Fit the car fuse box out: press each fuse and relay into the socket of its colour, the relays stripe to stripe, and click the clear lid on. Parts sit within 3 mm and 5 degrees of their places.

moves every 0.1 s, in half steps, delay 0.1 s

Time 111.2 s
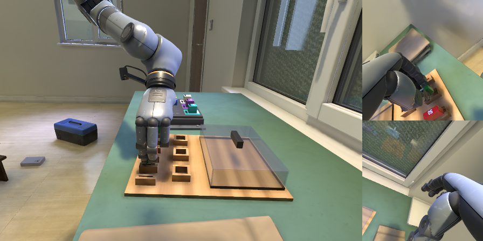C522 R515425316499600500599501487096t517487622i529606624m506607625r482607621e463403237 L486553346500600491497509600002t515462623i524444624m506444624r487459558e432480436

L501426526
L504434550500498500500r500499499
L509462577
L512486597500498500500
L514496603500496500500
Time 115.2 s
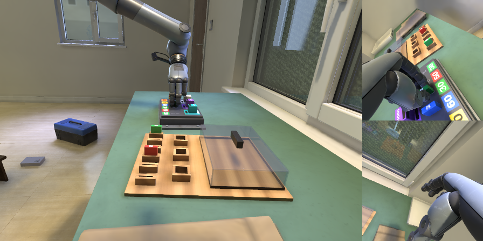C522 R514425315499600501599501487096t517487622i529606624m506607625r482607621e463403237 L496554433503600492488509599001t516462623i524444624m506444624r486457556e422463447

hold
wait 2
L498516502
L498508502
L498500500
L498496500
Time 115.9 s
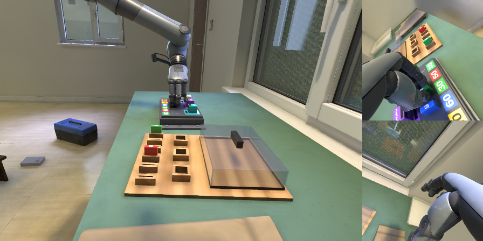C522 R515425316499600501599501487096t517487622i529606624m506607625r482607621e463403237 L496554433502600492488509599002t516462623i524444624m506444624r486457556e422463447

L498494500
hold
L500494500
hold
hold
Lt504473488i499514494m500514493
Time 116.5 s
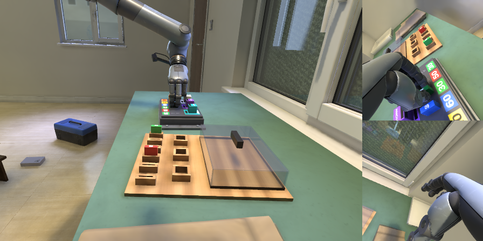C522 R515425316499600500599501487096t517487622i529606624m506607625r482607621e463403237 L496554433502600491488509599002t516462623i524444624m506444625r486457556e422463447

Lt500501500i500501500m500501500
Li500499500m500499500
Lt500501500i500499500
Lt500501499i500499499m500499499
L498500500t500502499i500498499m500498499
Lt501505500i501495500m500495499r500502504
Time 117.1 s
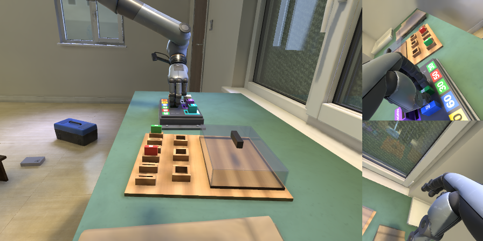C522 R515425316499600500599501487096t517487622i529606624m506607625r482607621e463403237 L496553433502600492488509599008t516466623i525441624m506441625r486457556e422462447

Lt501504500i500495500r500503506
Lt501503501i500498500m500498500r500502507
L500500498t501503501r500501506
L500498498r500500504
L500494500t501502501
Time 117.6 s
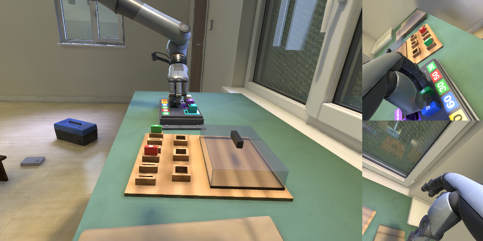C522 R515425316499600500599501487096t517487622i529606624m506607625r482607621e463403237 L496553433502600492488509599015t517469623i525437624m506437624r487460565e422462447

L498482496t500502501r500500501
L496466486e493468511
L493464461t500499500e487466512
L490476429498502500500e491470509
L487488407498504500500e491484505
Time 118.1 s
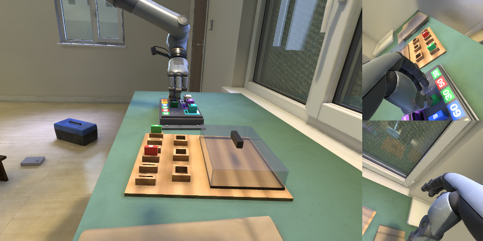C522 R515425316499600500599501487096t517487622i529606624m506607625r482607621e463403237 L494546424502600491489509599016t517470624i525437624m506437624r487460566e419455450

L486496401e496492502
L484500401500502500500
L484498401500504500500
L484498401498504500500
L486498403498504500500
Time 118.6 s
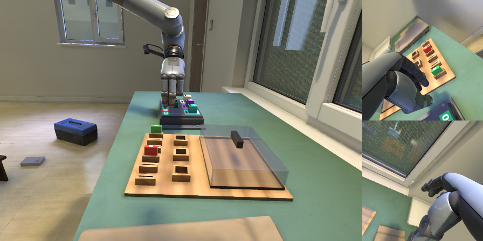C522 R515425316499600500599501487096t517487622i529606624m506607625r482607621e463402237 L491546397501600492492508599016t517470624i525437624m506437624r487460566e420455450

L486498403498504500500
L486498401500504500500e523520491
L486498401500504500500e525524489
L486498401498504500500
L485506407498504500500
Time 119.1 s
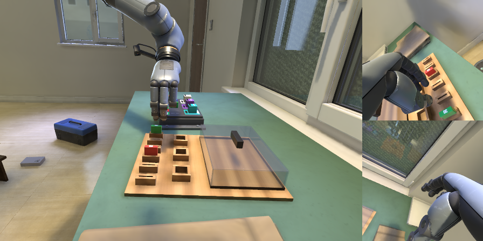C522 R515425316499600500599501487096t517487622i529606624m506607625r482607621e463402237 L487546369500600491496509600016t517470624i525437624m506437624r487460566e426462447

L486516415500504498500
L491526439
L496534470
L499528494
L498514502
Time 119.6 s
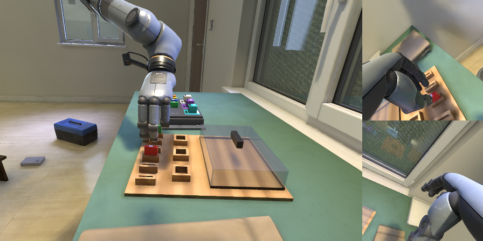C522 R515425316499600500599501487096t517487622i529606624m506607625r482607621e463402237 L486552356500600492498508600016t517469624i525437624m506437624r487460566e429473441

hold
L500500500
hold
hold
L502502502500502500500
L502508502
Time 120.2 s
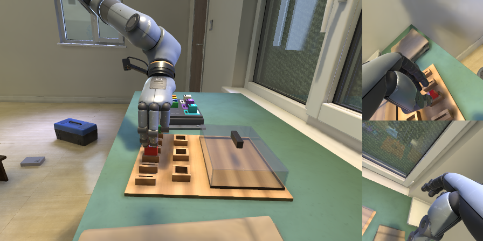C522 R515425316499600500599501487096t517487622i529606624m506607625r482607621e463403237 L486553356501600491498509600016t517469624i525437624m506437624r487460566e429473441

L500518500
L500522498
L500518498
L500512500
hold
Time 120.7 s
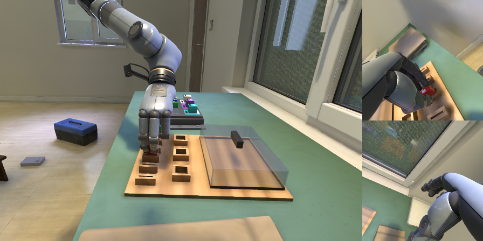C522 R515425316499600500599501487096t517487622i529606624m506607625r482607621e463403237 L486558356500600491498509600016t517469624i525437624m506437624r487460566e429476439

hold
hold
Lt499494499i500503500m500505500
hold
Lt500495500i500504500m500505500
Lt500497500i500504500m500505500
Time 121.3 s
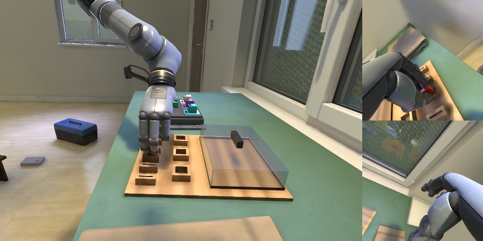C522 R515425316499600500599501487096t517487622i529606624m506607625r482607621e463403237 L486558356500600491498509600007t516465623i525440624m506442625r487460566e429476439

Lt500502500i500504500m500501500
Lt502482493i499508497m500508496r500500499
Lt506463480i499516492m500517490r500500497
Lt509451467i498523488m500523485
Lt509454469r500500497
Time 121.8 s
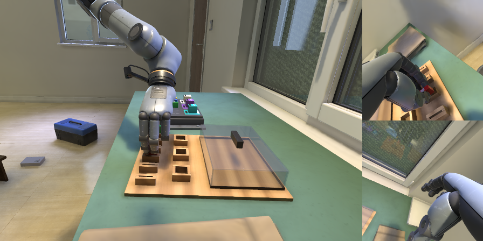C522 R515425316499600500599501487096t517487622i529606624m506607625r482607621e463403237 L486558356500600491498509600002t516461622i524442624m506443624r487460564e429476439

Li498524488m500524485r500500497
Lr500500497
Lm500525484r500500497
hold
L500486500i498525487r500499498
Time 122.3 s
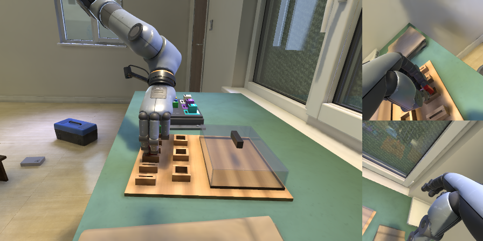C522 R515425316499600500599501487096t517487622i529606624m506607625r482607621e463403237 L486558356500600491498509600002t516461622i525442624m506443624r487460559e429476439

L500462500
L501438512
L504424534500498502500r500499498
L509436559498498502500
L514466587498498500500
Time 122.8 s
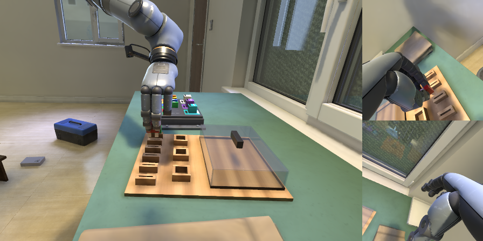C522 R515425316499600501599501487096t517487622i529606624m506607625r482607621e463403237 L487543363501600491498509600002t516461622i524442624m506443624r487458557e428463446

L516490605
L519500611500498500500
L519502609500496502500
L519502609
L519500609500498500500
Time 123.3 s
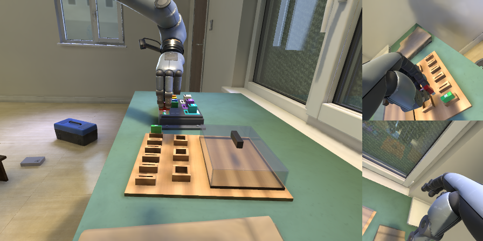C522 R515425316499600501599501487096t517487622i529606624m506607625r482607621e463403237 L492541393501599490495510599002t516461622i524442624m506443624r487458557e422453450

L519500609500498500500
L519502607500498500500
L516502603500498500500
L514504587e506508497
L511508561e512508497
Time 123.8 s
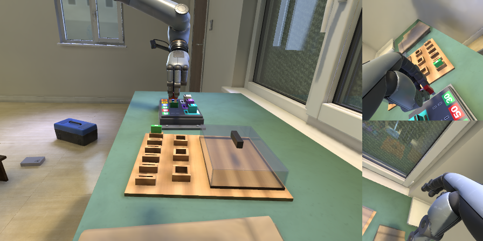C522 R515425316499600500599501487096t517487622i529606624m506607625r482607621e463402237 L496541421502599489493511599002t516461622i524442624m506443624r487458556e421454450

R500500498 L506512536e510510497
L504514514
L500512502
hold
hold
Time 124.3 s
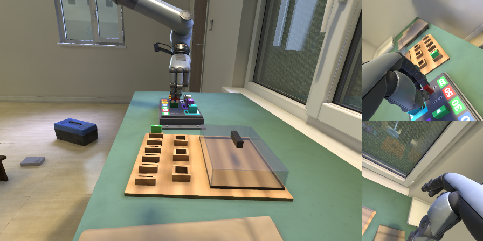C522 R515425316499600500599501487096t517487622i529606624m506607625r482607621e463403237 L497544426501599489493511599002t516461622i524442624m506443624r487458556e422456449

hold
L500510498498498500500t510456471r500499500
L500520498
L500522498498500498500
L500522500
L498518500
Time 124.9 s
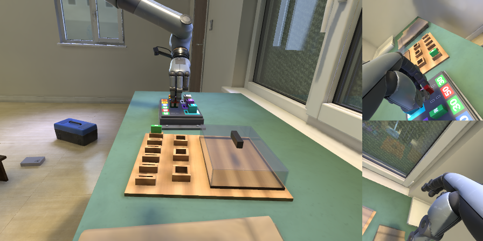C522 R515425316499600500599501487096t517487622i529606624m506607625r482607621e463403237 L497549425502599488493513599002t516461622i524442624m506443624r486457556e422460448

L498510500
L500508500
L500508500
L500510500
L500510500
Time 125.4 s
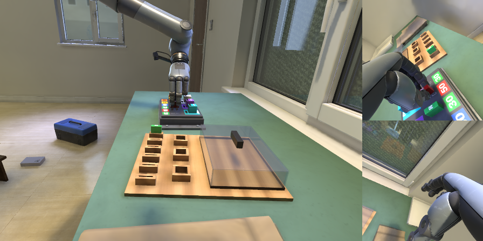C522 R515425316499600500599501487096t517487622i529606624m506607625r482607621e463403237 L497551426502599488493513599002t516461622i524442624m506443624r486457556e423462447

L500508500
hold
hold
hold
L500514500
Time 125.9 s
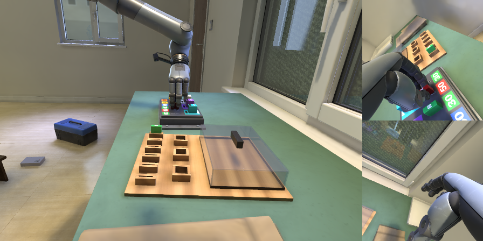C522 R515425316499600500599501487096t517487622i529606624m506607625r482607621e463403237 L497552425502599488493513599002t516461622i524442624m506443624r486457556e423462447

L500522500
L498524500
L498526500
L500520500t509455469i498524488m500524485
hold
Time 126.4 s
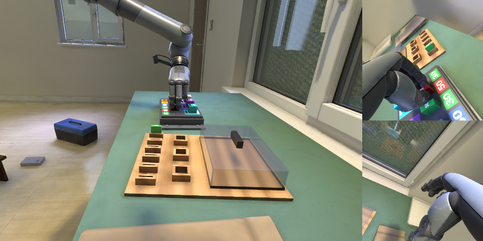C522 R514425315499600501599501487096t517487622i529606624m506607625r482607621e463403237 L497554425503599488493513599001t516461622i524442624m506443624r486457556e424464446

L500520500500500502500
L500518500
L500508500
L500500500
L500498500
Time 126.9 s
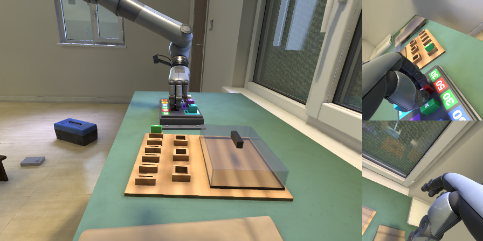C522 R515425316499600500599501487096t517487622i529606624m506607625r482607621e463403237 L496554426502599488493512599002t516461622i525442624m506443624r486457556e423464447

L500494498
hold
hold
hold
Lt504474488i499513495m500513493
L500496500t500499500i500501500m500501500
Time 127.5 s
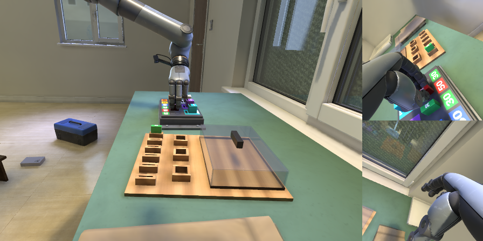C522 R515425316499600500599501487096t517487622i529606624m506607625r482607621e463403237 L496554426502599488493512599002t516461622i525442624m506443624r486457556e423464447

Lt500501500i500499500m500499500
Lt500501500i500499500m500499500
Lt500501499i500498499m500499499
Lt500501499i500498499m500498499
Lt500502499i500497500m500497499
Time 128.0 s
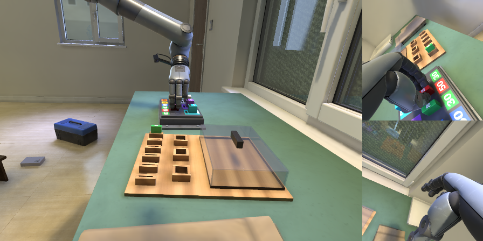C522 R515425316499600500599501487096t517487622i529606624m506607625r482607621e463403237 L497553426502599488493512599008t516465622i525439624m506440624r486457556e423463447

Lm500498500
L500500498t500503501i500500501r500501502
L500500496i500502500
L500498498t500503501
L500494500t500501500r500500501
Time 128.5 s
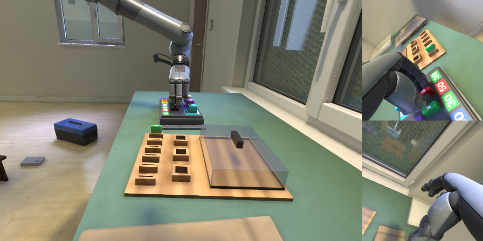C522 R515425316499600500599501487096t517487622i529606624m506607625r482607621e463403237 L497553425502599488493512599013t516468623i525439624m506438624r487458558e423463447

L498482496e497482506
L495466489t501500500r500501503e495466513
L490464467i500499500r500501505e488464514
L481474438500502500500t501501501r500501505
L472486419502502502500r500501504
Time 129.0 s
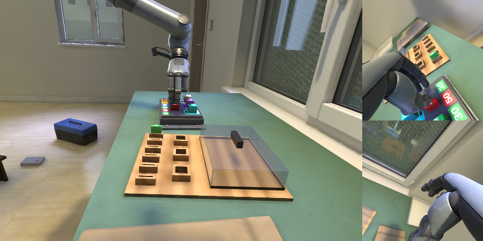C522 R515425316499600500599501487096t517487622i529606624m506607625r482607621e463403237 L494546418502599488494512599014t517468623i525438624m506438624r487459563e421456449

L471496411502504502500r500500503
L473500411502504500500r500500502
L473500411502504500500e502492502
L474506416e508500499
L477516426500502500500
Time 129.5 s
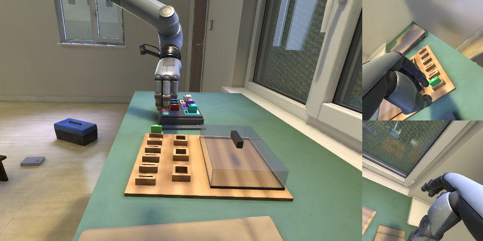C522 R515425316499600500599501487096t517487622i529606624m506607625r482607621e463403237 L487546393500600491497509600015t517469623i525438624m506438624r487460566e420454450

L481526446500502500500
L493532475
L497528494
hold
hold
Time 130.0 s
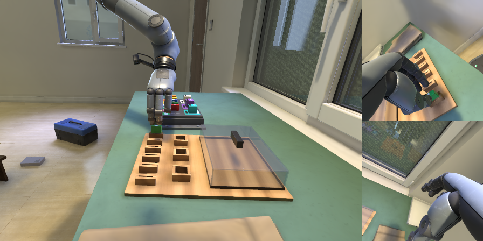C522 R515425316499600500599501487096t517487622i529606624m506607625r482607621e463403237 L485553386500600491498509600015t517469623i525438624m506438624r487460566e421460448

L500500500
hold
L500506500
L502520500
L502524498
L500520498
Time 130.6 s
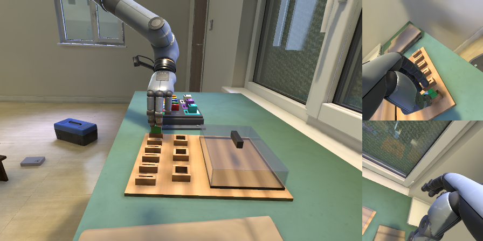C522 R515425316499600500599501487096t517487622i529606624m506607625r482607621e463403237 L485556386500600491497509600015t517469623i525438624m506438624r487460566e421463447

L500512498
hold
hold
hold
Lt500495500i500503500m500504500
hold
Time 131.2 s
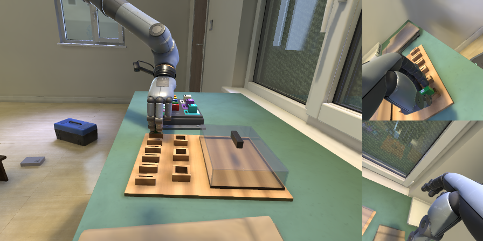C522 R515425316499600500599501487096t517487622i529606624m506607625r482607621e463403237 L485558386500600491497509600013t517468623i525439624m506439624r487460566e421464447

Lt500495500i500503500m500505500
Lt500496500i500504500m500505500
Lt500501500m500500501
Lt501491497i500503499m500504498
Lt504470486i499512494m500513492r500500498
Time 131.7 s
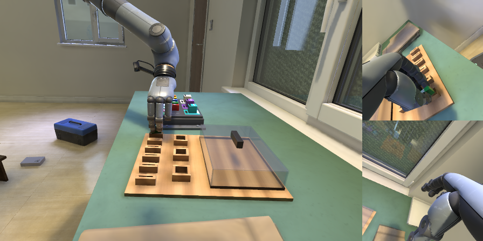C522 R515425316499600500599501487096t517487622i529606624m506607625r482607621e463403237 L485558386500600491497509600006t517465624i524442624m506443625r487460566e421464447

Lt507455472i498521489m500522486r500500497
Lt509453468i498525488m500524485r500500497
L500500500t509454469i498524488m500524485r500500497
Li498525487r500500497
Lr500500497
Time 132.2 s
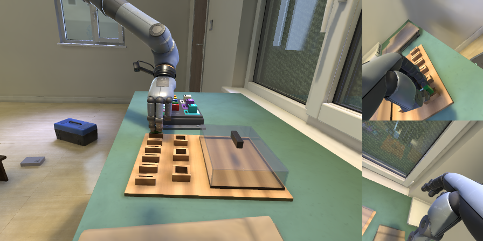C522 R515425316499600500599501487096t517487622i529606624m506607625r482607621e463403237 L485558386500600491498509600002t516461622i524442624m506443624r487460562e421464447

Lr500500497
L500486500
L500460500r500499498
L503438512
L510424531500498500500
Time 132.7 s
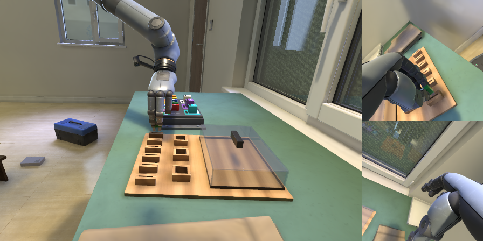C522 R515425316499600500599501487096t517487622i529606624m506607625r482607621e463403237 L486550387501600491498509600002t516461622i524442624m506443624r487459558e421458449

L521436556498496502500r500499499
L534466581498496502500e501472506
L540490598498496500500e504496500
L542500600498496500500e508510497
L534506583
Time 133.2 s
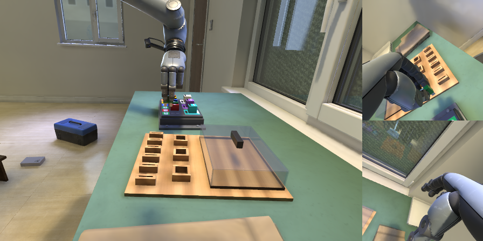C522 R515425316499600500599501487096t517487622i529606624m506607625r482607621e463402237 L494541409501599489494511599002t516461622i524442624m506443624r487458557e421452450

L523510558500498502500
L512512533
L506514513502500500500
L502512502
hold
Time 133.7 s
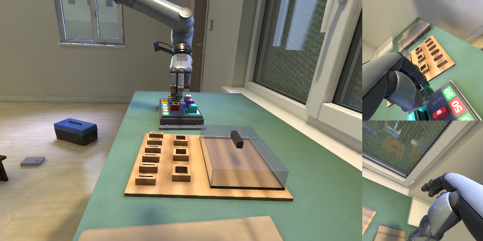C522 R515425316499600500599501487096t517487622i529606624m506607625r482607621e463403237 L497544418500599489493511599002t516461622i524442624m506443624r487458557e423456449

hold
hold
L498510500498500500500
L498520500
L500524500498502500500
L500522500
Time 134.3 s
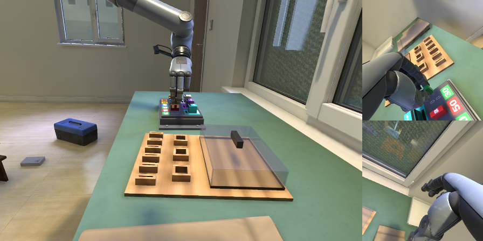C522 R515425316499600500599501487096t517487622i529606624m506607625r482607621e463403237 L497547418500599488493512599002t516461622i524442624m506443624r487458557e423459448

L500518498
L500512500
L500508500
L500508500
L500508500
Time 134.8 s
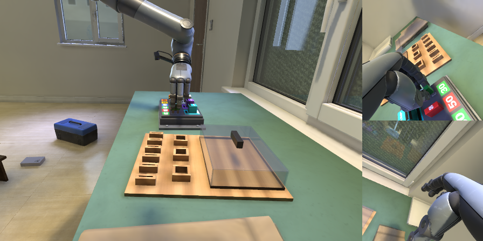C522 R515425316499600500599501487096t517487622i529606624m506607625r482607621e463403237 L497551417500599488494512599002t516461622i524442624m506443624r487458557e424462447

L500510500
hold
Lt510456470m500525484r500499499
hold
hold
L498514500
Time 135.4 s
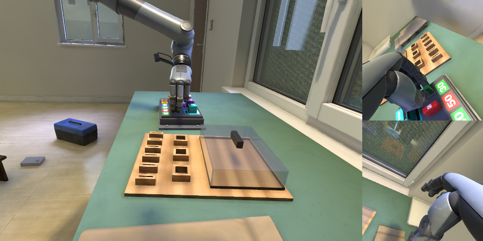C522 R515425316499600500599501487096t517487622i529606624m506607625r482607621e463403237 L497552417500599488494512599002t517461622i524442624m506443624r486457556e424463447

L498522500
L498524500
L500524500
L498522500t509455469m500524485
hold
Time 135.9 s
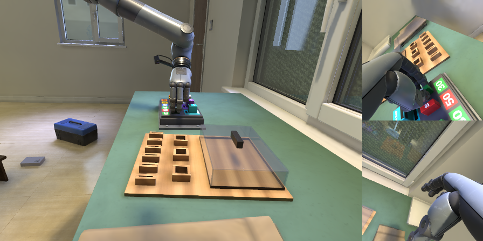C522 R514424315499600501599501487096t517487622i529606624m506607625r482607621e463403237 L497554417500599488494512599001t517461622i524442624m506443624r486457556e425465446

hold
L500518500
L498510500
L498502500
L500498500
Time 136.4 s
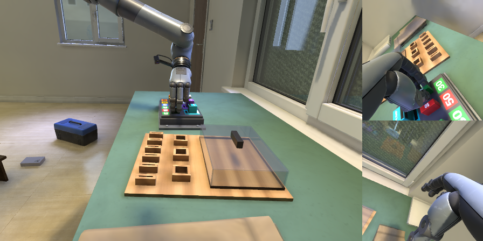C522 R515425316499600501599501487096t517487622i529606624m506607625r482607621e463403237 L497554418500599488494512599001t516461622i524442624m506443624r486457556e424464446

L500496500
hold
L500496500
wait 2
Lt504474488i499513495m500513493
Lt499500500i500501500m500501500
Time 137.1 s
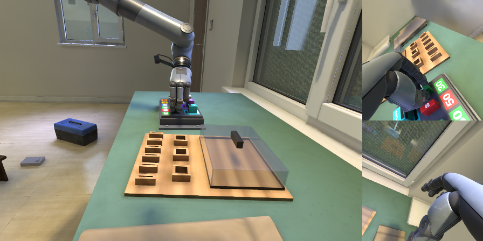C522 R515425316499600500599501487096t517487622i529606624m506607625r482607621e463403237 L497554418500599488494512599002t516461622i524442624m506443624r486457556e424464446

Lt500501500i500499500m500499500
Lt500501500i500499500m500499500
Lt500501499i500498499m500499499
Lt500501499i500498499m500498499
Lt500509500i501491500m500492499r500502504
